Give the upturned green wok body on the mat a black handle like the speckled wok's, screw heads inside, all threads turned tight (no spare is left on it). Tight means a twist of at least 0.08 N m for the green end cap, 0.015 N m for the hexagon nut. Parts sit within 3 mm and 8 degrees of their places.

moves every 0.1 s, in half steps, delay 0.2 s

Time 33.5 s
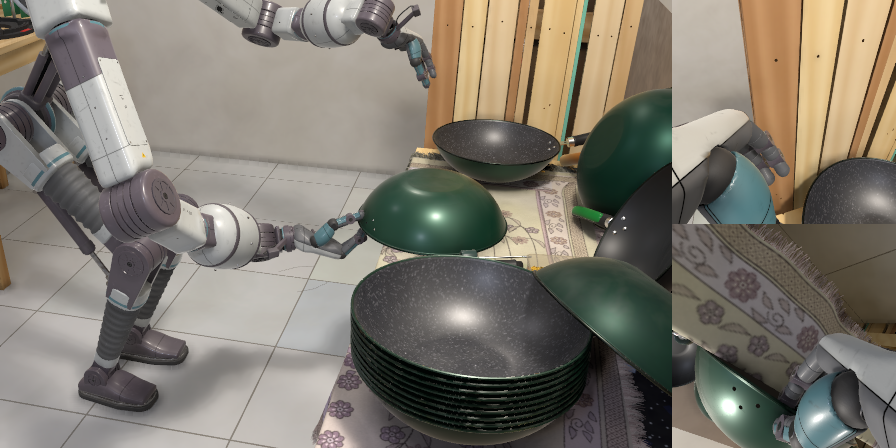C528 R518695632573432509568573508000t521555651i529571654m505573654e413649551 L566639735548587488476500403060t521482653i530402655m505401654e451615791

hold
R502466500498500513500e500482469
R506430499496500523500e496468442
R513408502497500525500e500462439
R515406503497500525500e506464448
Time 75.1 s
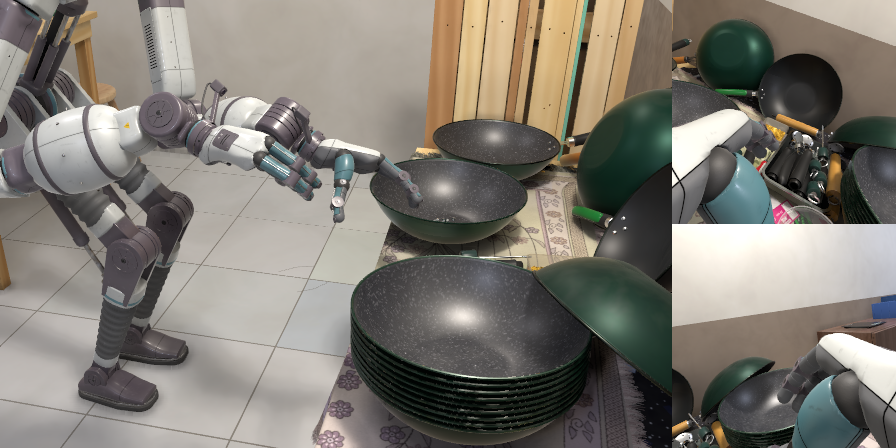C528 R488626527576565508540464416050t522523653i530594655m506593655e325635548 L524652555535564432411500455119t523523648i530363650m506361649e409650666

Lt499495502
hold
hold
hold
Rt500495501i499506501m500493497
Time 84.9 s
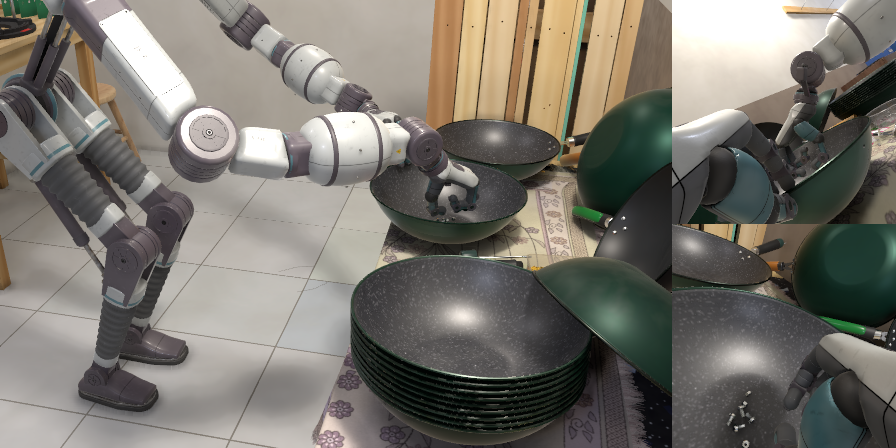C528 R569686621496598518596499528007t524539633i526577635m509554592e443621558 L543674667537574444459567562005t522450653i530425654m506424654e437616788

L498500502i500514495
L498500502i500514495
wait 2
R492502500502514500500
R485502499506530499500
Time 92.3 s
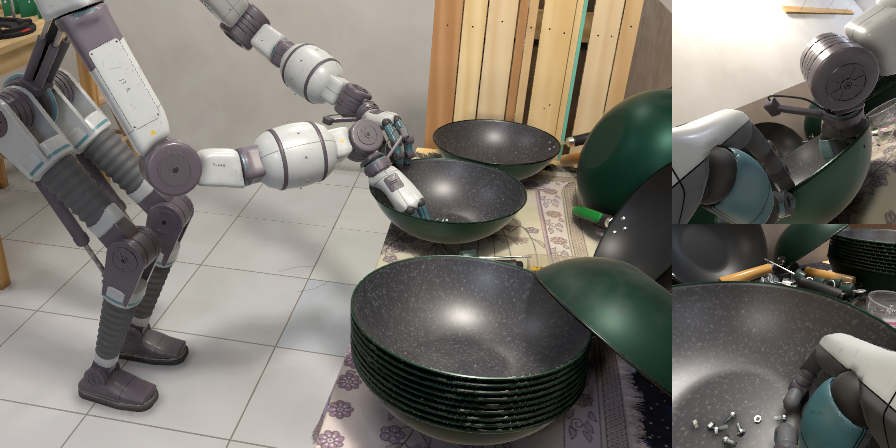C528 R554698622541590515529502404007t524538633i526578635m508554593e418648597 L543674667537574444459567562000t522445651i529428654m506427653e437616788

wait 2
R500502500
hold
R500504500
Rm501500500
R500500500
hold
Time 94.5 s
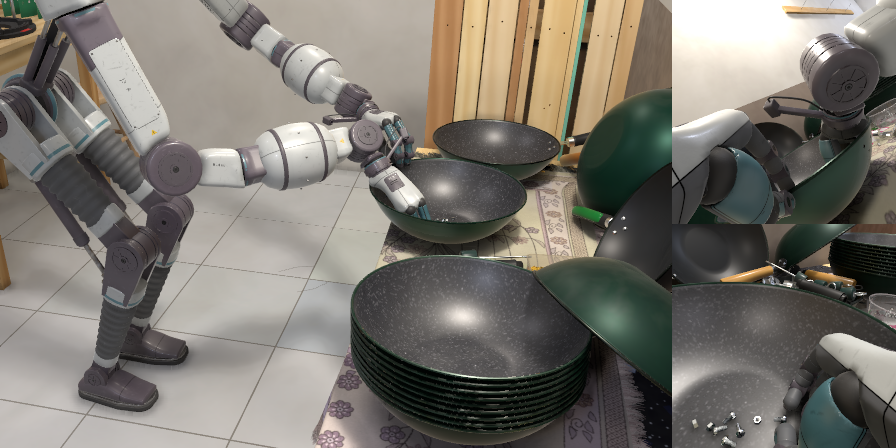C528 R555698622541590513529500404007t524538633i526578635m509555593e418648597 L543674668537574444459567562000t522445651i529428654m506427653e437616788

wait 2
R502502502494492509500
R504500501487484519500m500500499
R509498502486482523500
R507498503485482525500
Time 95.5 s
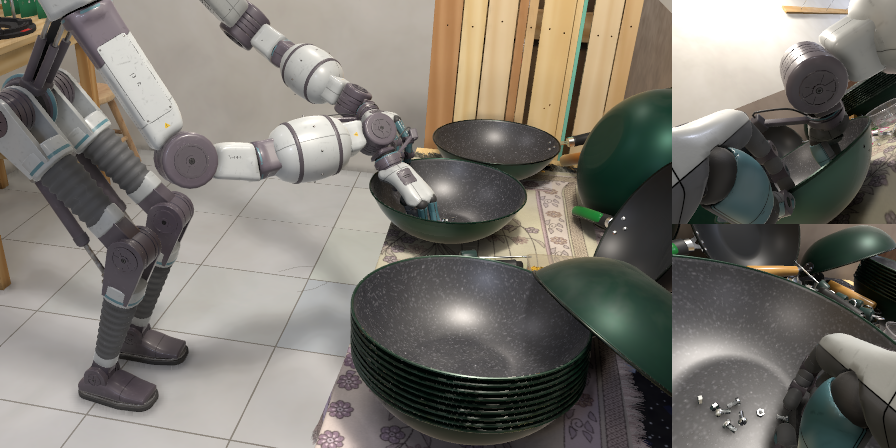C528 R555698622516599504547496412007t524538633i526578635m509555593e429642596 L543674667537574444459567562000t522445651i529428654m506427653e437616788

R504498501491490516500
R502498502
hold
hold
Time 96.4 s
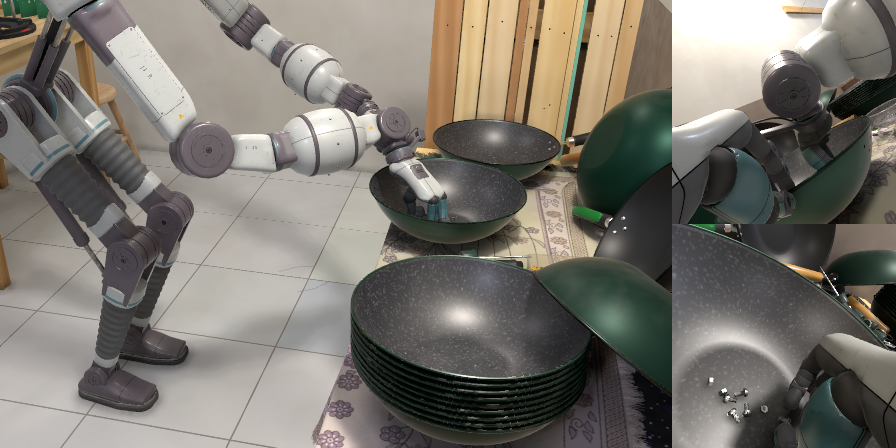C528 R556698622502600498556497417007t524538633i526578635m509555593e434639597 L543674668537574444459567562000t522445651i529428654m506427653e437616788

R500502500
hold
R500502500
R500504500
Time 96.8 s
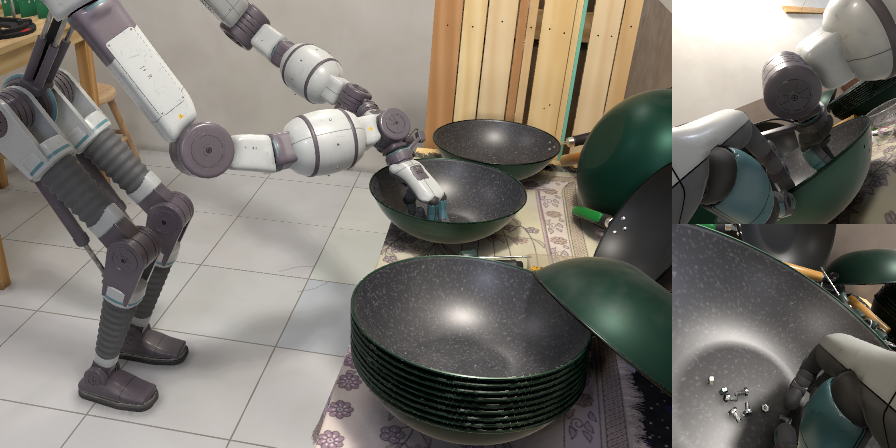C528 R556698622502600498556497417007t524538633i526578635m509555593e434639597 L543674668537574444459567562000t522445651i529428654m506427653e437616788

hold
R500502502
hold
R500502500
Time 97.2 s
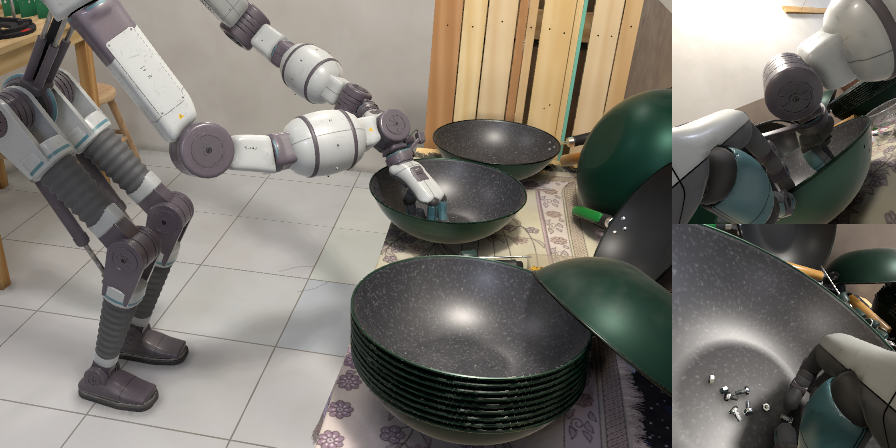C528 R556699622502600498556497417007t524539633i526578635m509555593e434639598 L543674668537574444459567562000t522445651i529428654m506427653e437616788

hold
R500504500
hold
R500500500
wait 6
R500502500
hold
R500504500
hold
R500500500t501501500
hold
hold
hold
Rt500499500
hold
hold
R500502500
hold
R500504500i500501500
hold
hold
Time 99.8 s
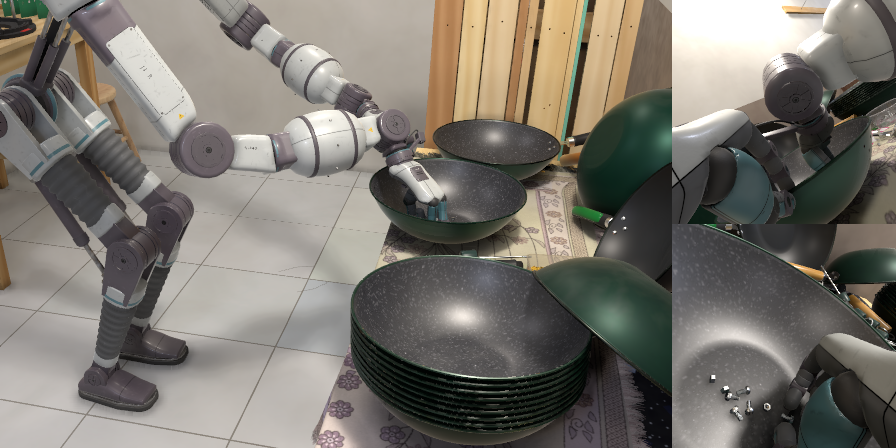C528 R556699622502600498556497417007t524539633i526578635m509555593e434639598 L543674667537574444459567562000t522445651i529428654m506427653e437616788

R500506500
Rt500500501
R500500500
Ri500500501
Rt499500501
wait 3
Rt500501500i500498500
Rt500505500i500495500
hold
Ri500495500
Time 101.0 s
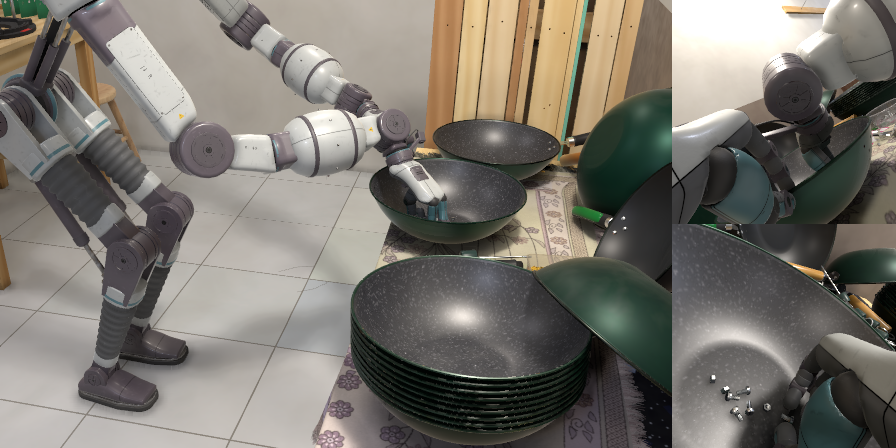C528 R556699622502600498556497417005t524540634i526576636m509555592e434639598 L543674667537574444459567562000t522445651i529428654m506427653e437616788

Rt500503500i500495500
Rt500503500i500495500
Rt500503500i500495500
Rt500504500i500495500
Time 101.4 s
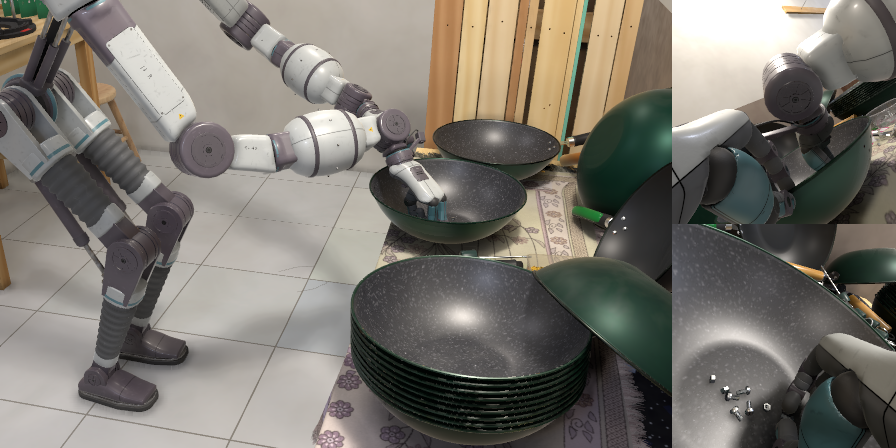C528 R556699622502600498556497417000t524544634i527571635m509555592e434639598 L543674668537574444459567562000t522445651i529428654m506427653e437616788

Rt500504500
Rt500504500i500498500
Rt500501499i500499499
Rt501501498i501497498m500500497
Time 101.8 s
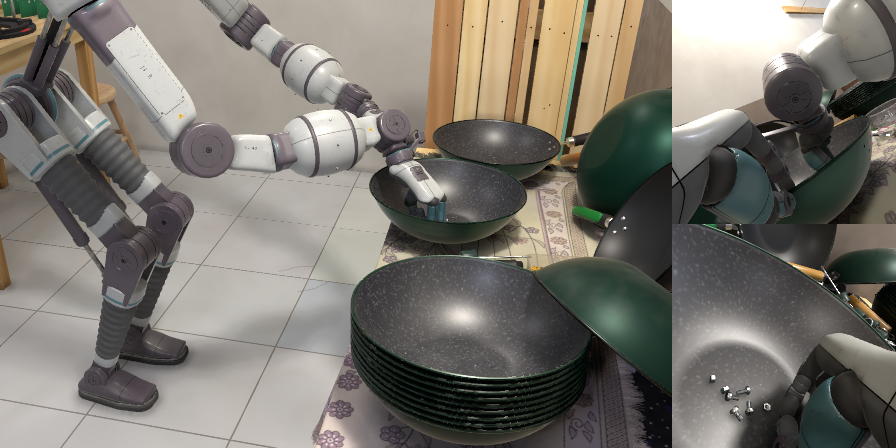C528 R556699622502600498556497417000t524548634i528567636m509555592e434639598 L543674668537574444459567562000t522445651i529428654m506427653e437616788

Rm500499496
Rt501503499i501496499
Rm500500496
hold
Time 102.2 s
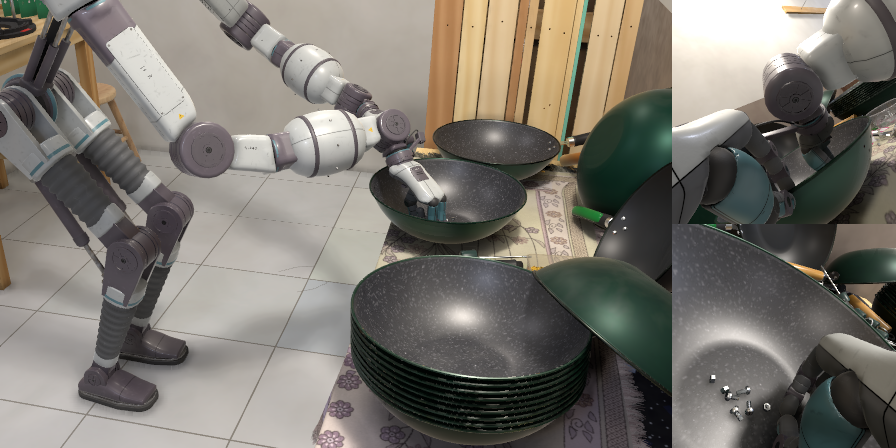C528 R556699622502600498556497417000t524547633i528566635m509554589e434639598 L543674667537574444459567562000t522445651i529428654m506427653e437616788

Rm500500496
R500500500
R500496500t500503498m500500497 Lt502485494m499506497
R500492500
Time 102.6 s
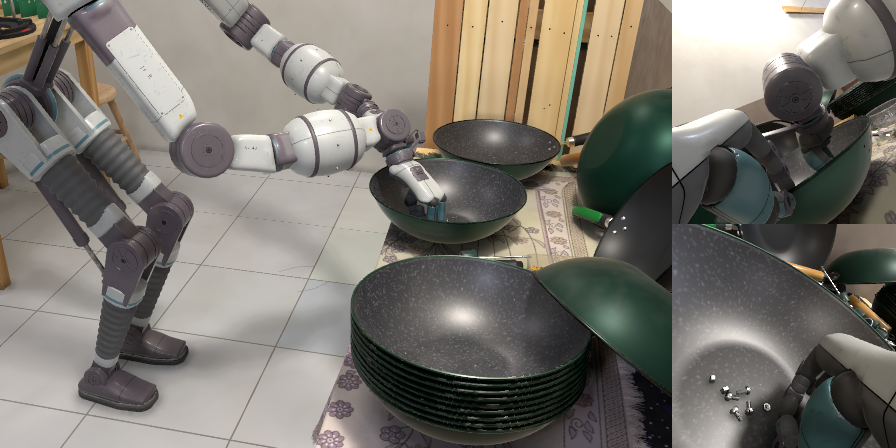C528 R556699622502600498556497417000t524548634i528566636m509554585e434639598 L543674667537574444459567562000t522445651i529428654m506427653e437616788

R500488500
R500492500
hold
hold
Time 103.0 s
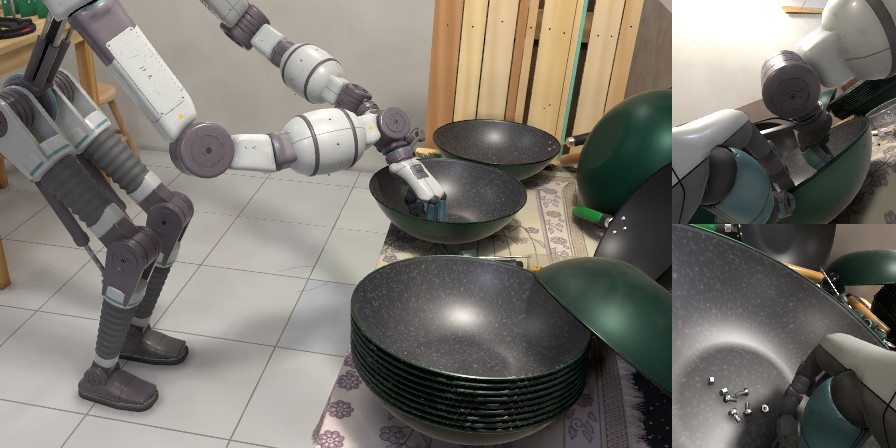C528 R556697622502600498556497417000t524547634i528566636m509555583e434639598 L543674667537574444459567562000t522445651i529428653m505427653e437616788

R508496500500488500500
R515492501500474500500
R518492500500468500500
R521496502500466500500
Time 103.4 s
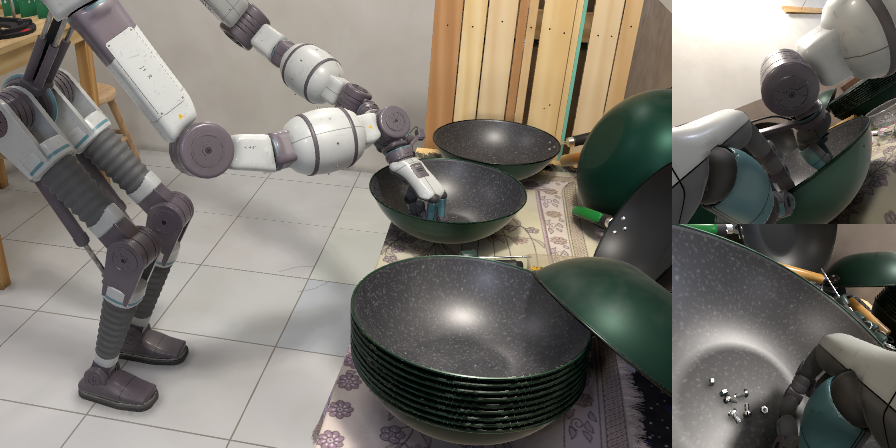C528 R557697622502600498561497421000t524547634i528566636m509555583e434639595 L543674668537574444459567562000t522445651i529428653m505427653e437616788

R523498502500464500500
R523498502500464500500
R523498502500464500500e508488460
R522500500502462500500
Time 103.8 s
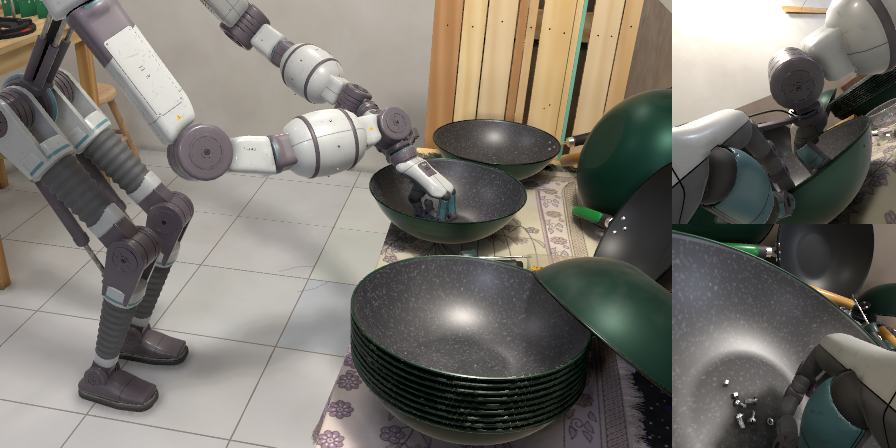C528 R561696623502600498579497439000t524547634i528566636m509555583e435638589 L543674668537574444459567562000t522445651i529428653m505427653e437616788

R522498500502462500500
R522498500502464500500
R523498502502464500500
R522500500500466500500
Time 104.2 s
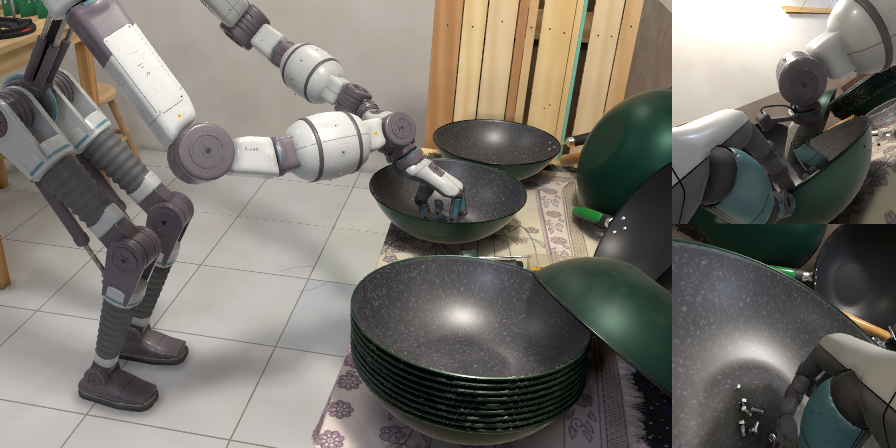C528 R566695623503600498593497464000t524547634i528566636m509555583e437635581 L543674668537574444459567562000t522445651i529428653m505427653e437616788

R518508500500472500500
R513516502502478500500
R506512499502488500500
hold
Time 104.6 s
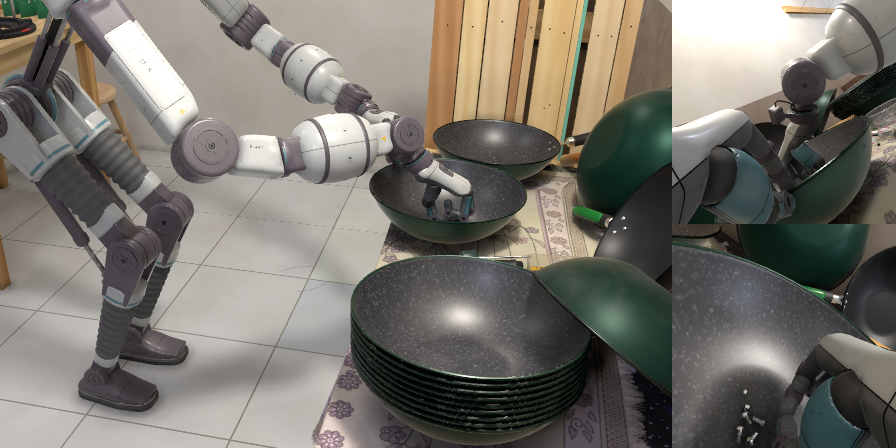C528 R571697624503600499599497488000t524547634i528566636m509555583e440632577 L543674668537574444459567562000t522445651i529428653m505427653e437616788

hold
R500500500
hold
hold
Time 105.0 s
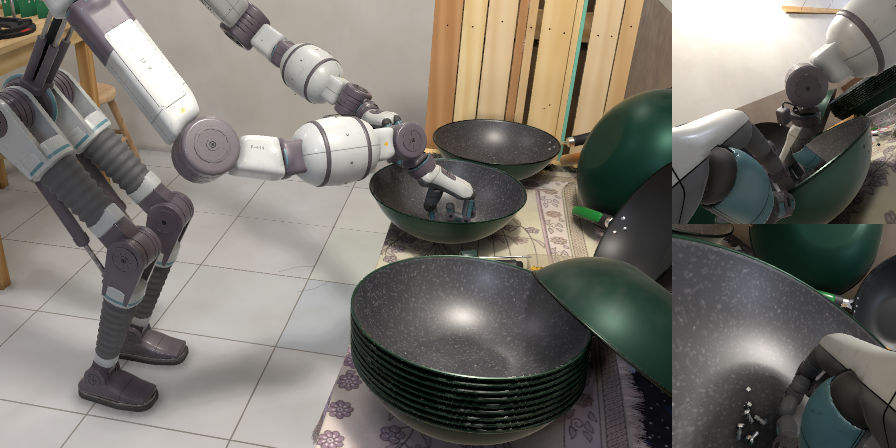C528 R571697623503600499599497489000t524547634i528566636m509555583e440631577 L543674668537574444459567562000t522445651i529428653m505427653e437616788

R500502500
R500504500 Lt501485494i501515494m501505498
hold
R500502500
R500502500
hold
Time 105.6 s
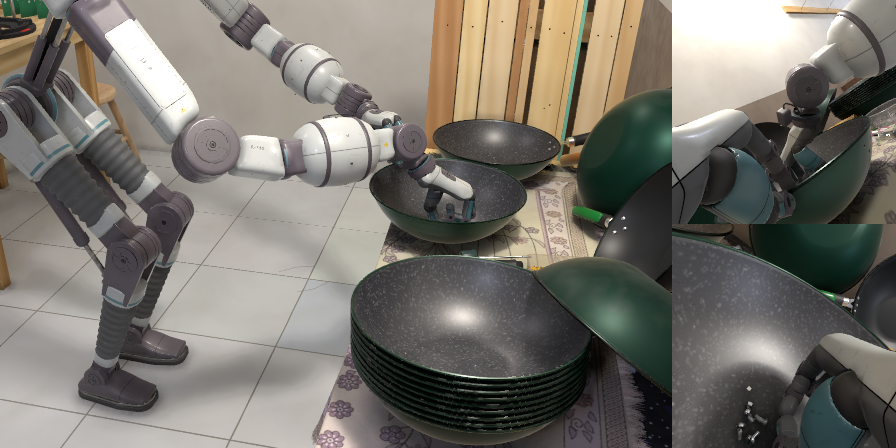C528 R571698623503600499599497489000t524547634i528566636m509555583e440632577 L543674668537574444459567562000t522445651i531428654m505427653e437616788

R500502500
R500504500
hold
R500502500
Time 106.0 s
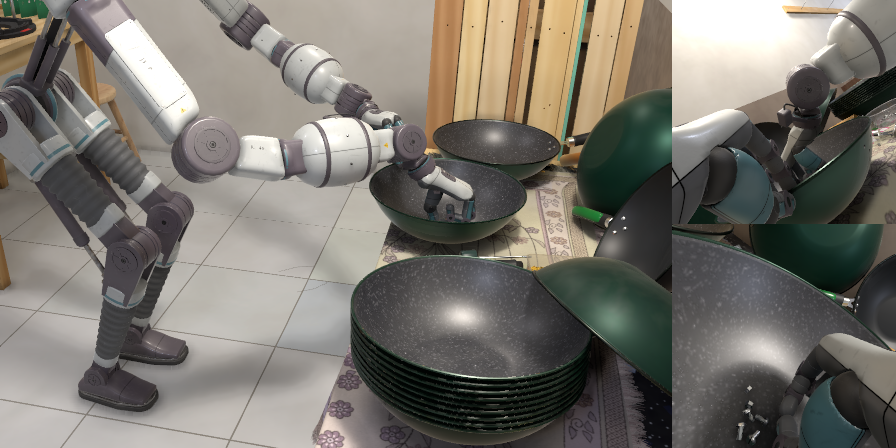C528 R571699623503600499599497489000t524547634i528566636m509555583e440632577 L543674668537574444459567562000t522445651i531428654m505427653e437616788

R500502500
hold
R500502500
R500504500
hold
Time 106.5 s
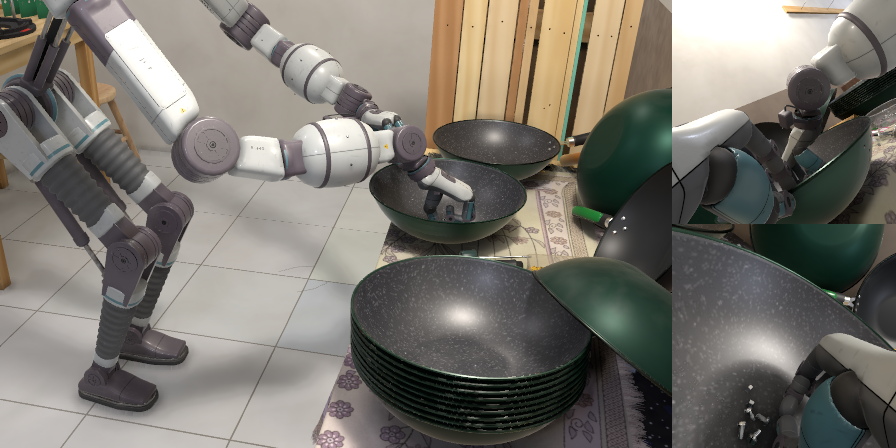C528 R571699623503600499599497489000t524547634i528566636m509555583e440632577 L543674668537574444459567562000t522445651i531428654m505427653e437616788

R500500500
hold
hold
hold
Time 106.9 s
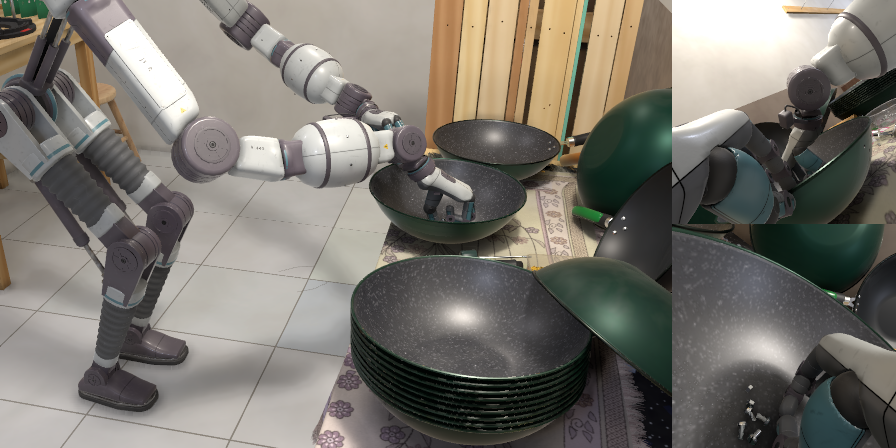C528 R571699623503600500599497489000t524547633i528566636m509555583e440632577 L543674668537574444459567562000t522445651i531428654m505427653e437616788

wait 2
Rt501502499i500497498
Rt500501499i500499499
Rt500499500i500501500
hold
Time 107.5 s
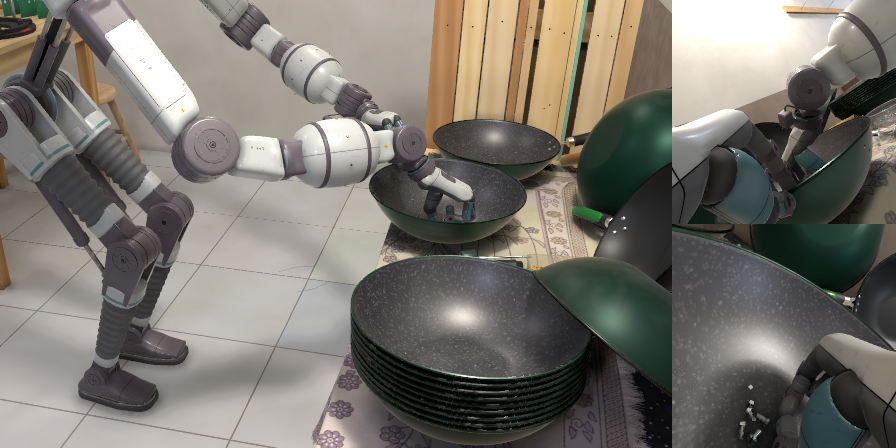C528 R571699623503600499599497489000t524547633i528565636m509554583e440632577 L543674668537574444459567562000t522445651i531428654m505427653e437616788

Rt500499500i500501500
Rt500498500i500502500
Rt500497500i500503500
Rt500494500i499508500m500500503
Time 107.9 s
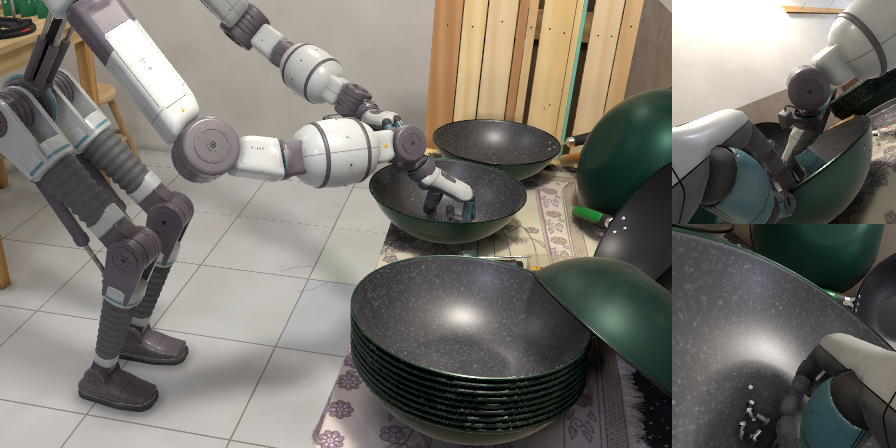C528 R571699623503600499599497489000t524546633i528567636m509554583e440632577 L543674668537574444459567562000t522445651i531428654m505427653e437616788

Rt500492500i498510500m500500506
Rt500494500m500500507
Rt500498500m500500506
Rm500500504
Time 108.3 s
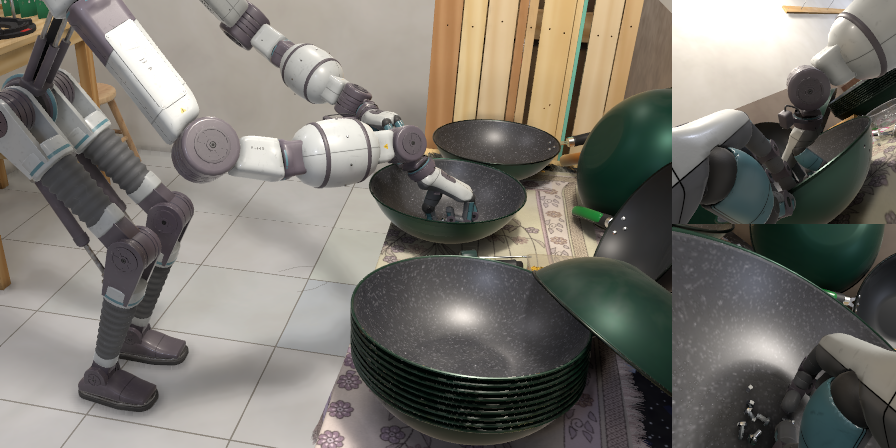C528 R571699623503600499599497489007t524538633i526577636m509554589e440632577 L543674668537574444459567562000t522445651i531428654m505427653e437616788

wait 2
Rm500500501
R500496500504502499500
R500492498510504500500 Lt502485494i498515494
R499494494520506500500
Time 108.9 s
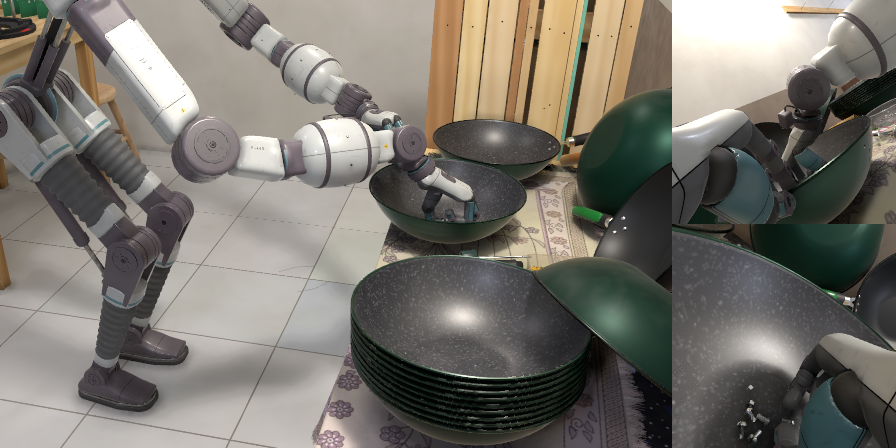C528 R571699623503600500599497489007t524539633i526578636m509554592e440632577 L543674668537574444459567562000t522445651i531428654m505427653e437616788

R498498490530510498500
R498502488536512497500
R498502490538512496500
R498502490536512497500
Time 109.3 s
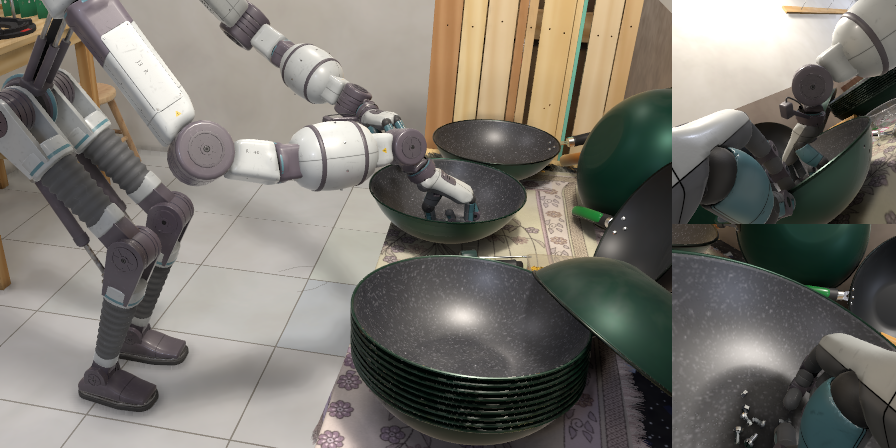C528 R571698623504598517598499483007t524539633i526578636m509554593e435634575 L543674668537574444459567562000t522445651i529428653m505427653e437616788

R496502491534512497500
R497502495524508497500
hold
R500502500502500500500
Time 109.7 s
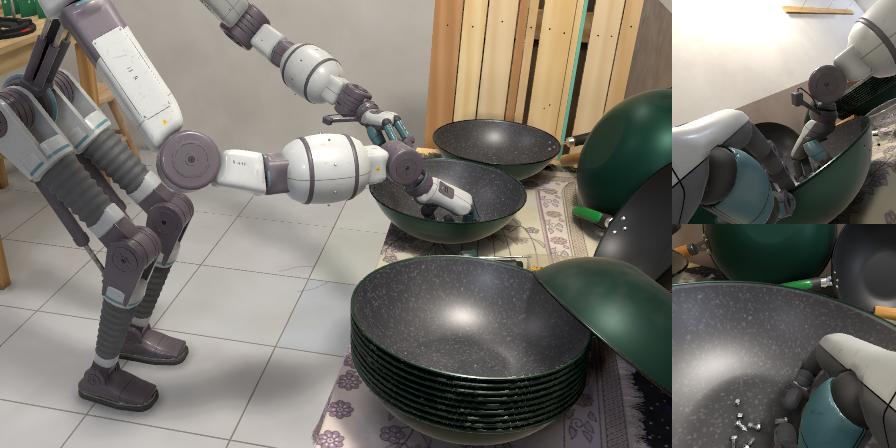C528 R570698622510590542596502474007t524539633i526578636m509554593e430637573 L543674668537574444459567562000t522445651i529428653m505427653e437616788

hold
hold
R502502502500486500500
R504502501500472500500
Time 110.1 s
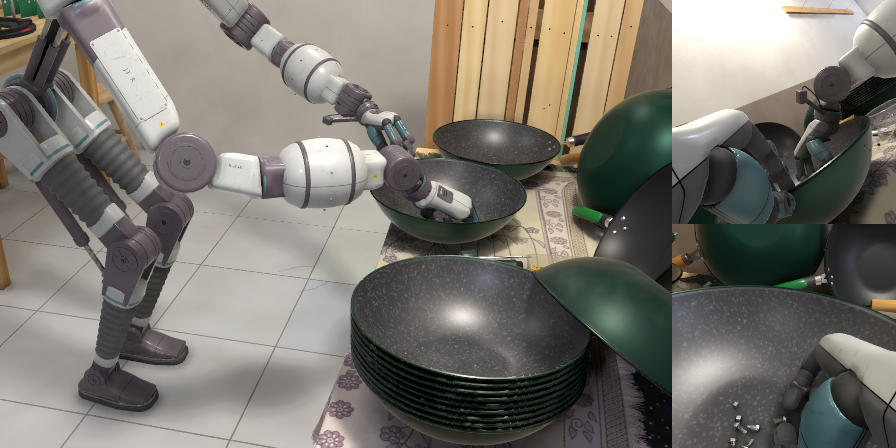C528 R570698622510590543596502474007t524539633i526578636m509554593e430637573 L543674668537574444459567562000t522445651i529428653m505427653e437616788

R505502497500466500500
R505502497500468502500
R504502497500480502500
R502500500500492500500
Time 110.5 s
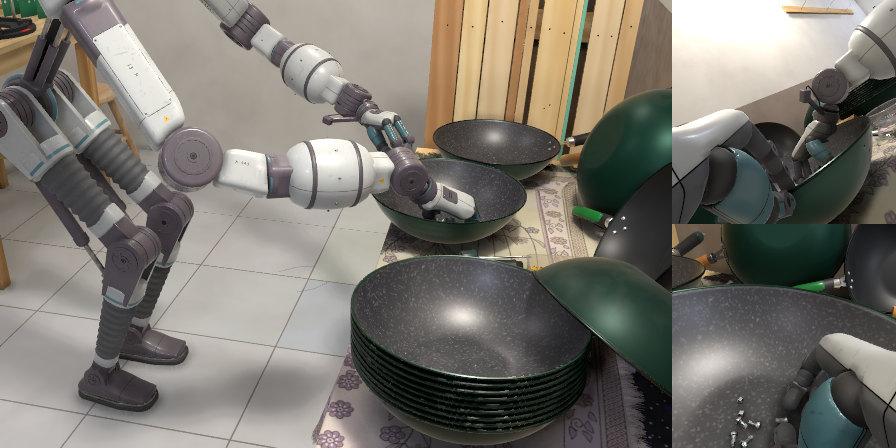C528 R571698622501590544600502493007t524539633i526578636m509554593e437631568 L543674668537574444459567562000t522445651i529428653m505427653e437616788

hold
hold
hold
hold
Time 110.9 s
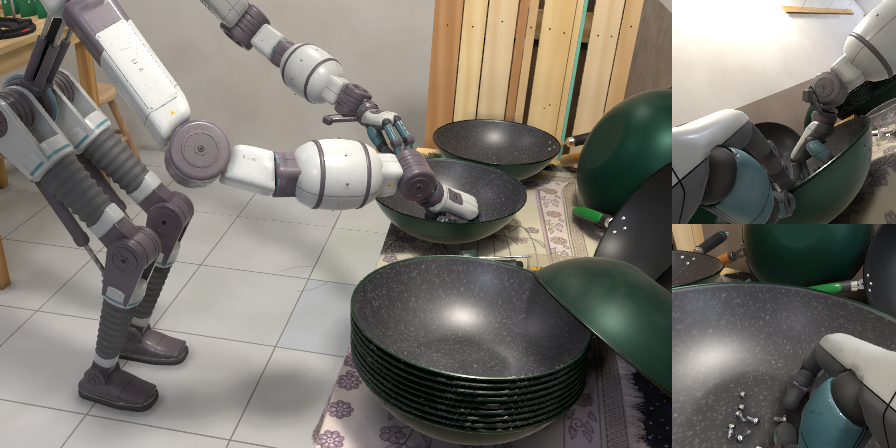C528 R571698622498590544600502499007t524539633i526578636m509554593e438630567 L543674668537574444459567562000t522445651i529428653m505427653e437616788

R500502500
R500504500
hold
R500502500
R500502500
R500504500
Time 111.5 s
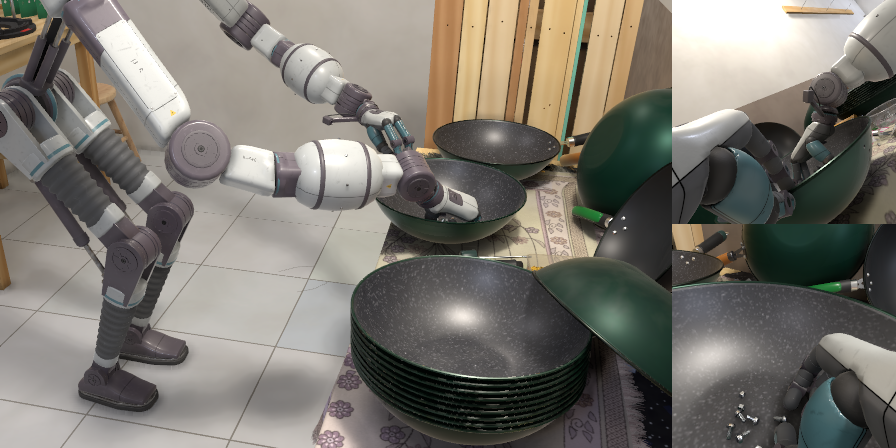C528 R571699622498590544600502499007t524539633i526578636m509554593e438630568 L543674668537574444459567562000t522445651i529428653m505427653e437616788

hold
R500500500
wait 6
R500502500
hold
R500504500
hold
R500500500
hold
hold
hold
hold
hold
Rt500499500
R500502500
hold
R500504500
hold
Rt499500501
R500506500
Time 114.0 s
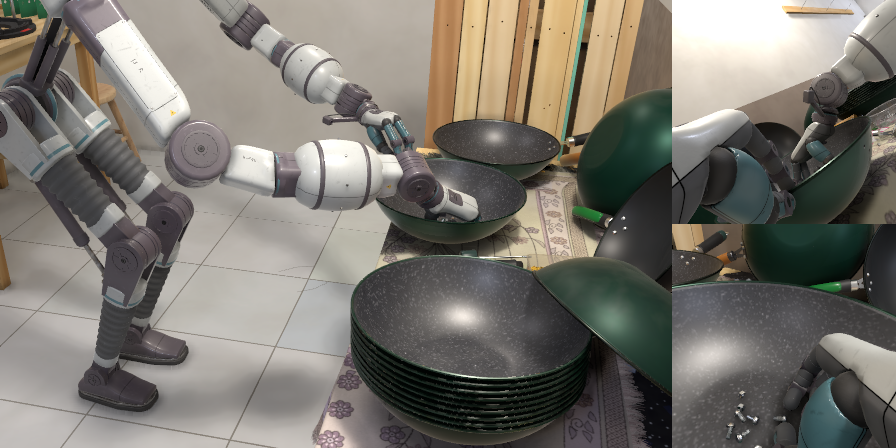C528 R571699622498590544600502499007t524539633i526578635m509554593e438630568 L543674668537574444459567562000t522445651i529428653m505427653e437616788

hold
R500500500
hold
R500502500
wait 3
R498500500501500504500
R496500501501500506500
hold
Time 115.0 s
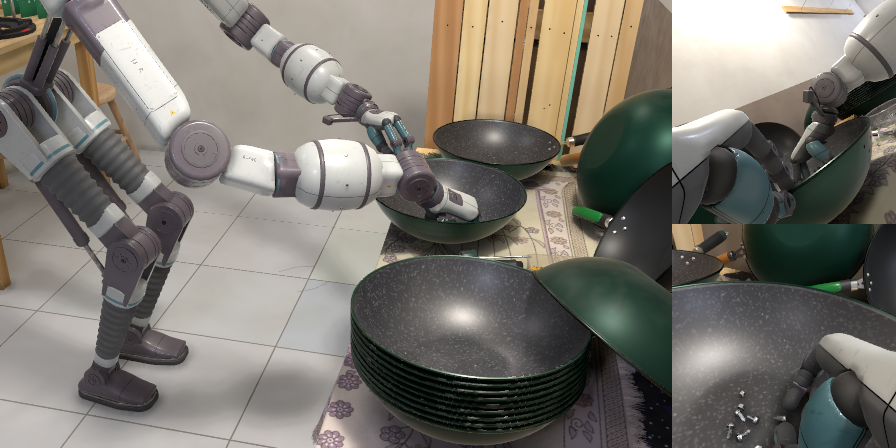C528 R571699622497590544600503499007t524539633i526578636m509554593e438630568 L543674668537574444459567562000t522445651i529428653m505427653e437616788

R500502500
Lt501486494i500516494m501506498
Rt500499500
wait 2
R500502502t501500500
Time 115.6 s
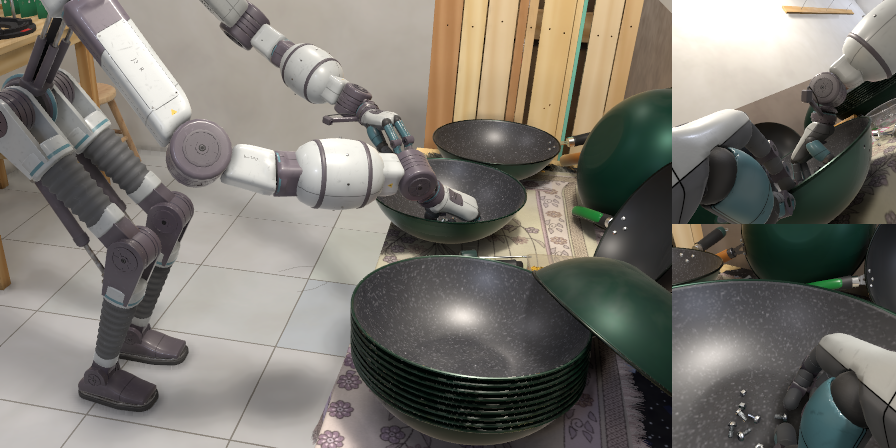C528 R571699622496590544600505499007t524538633i526578635m509554593e438630568 L543674668537574444459567562000t522445651i530428654m506427654e437616788

R500500502
hold
R500502500
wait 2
R502502500
R504500499500500498500
R502502500
hold
